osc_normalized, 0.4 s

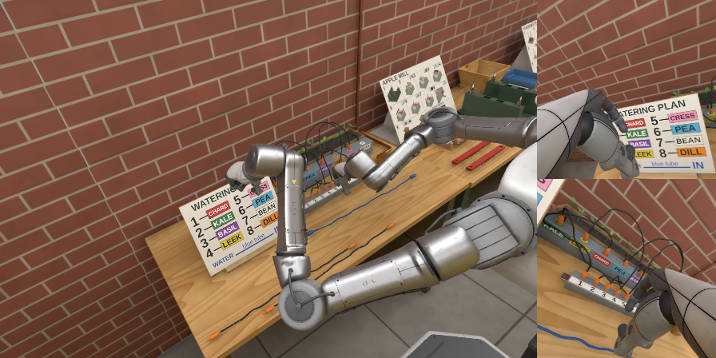R 638 74 156, 6 -11 -99, 96 -27 9, 11, tips 17 32 123, 18 71 124, 6 47 80, -11 44 72. L 642 457 364, 19 -17 -97, -92 -38 -11, 12, tips 16 -31 122, 18 -71 123, 7 -47 80, -11 -44 71. Base. Camera -105 800 1003, 70 -39 -60, -56 -82 -12

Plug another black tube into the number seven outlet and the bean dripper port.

[-0.203, 0.202, -0.130, -0.221, 0.069, 0.074, 0.79, 0.000, 0.000, 0.000, 0.000, 0.000, 0.000, 0.000, 0.000, 0.000, 0.000, 0.000, 0.000, -0.221, 0.422, -0.253, 0.275, 0.078, -0.090, 0.78, 0.000, 0.000, 0.000, 0.000, 0.000, 0.000, 0.000, 0.000, 0.000, 0.000, 0.000, 0.000, 0.000, 0.000, 0.000]
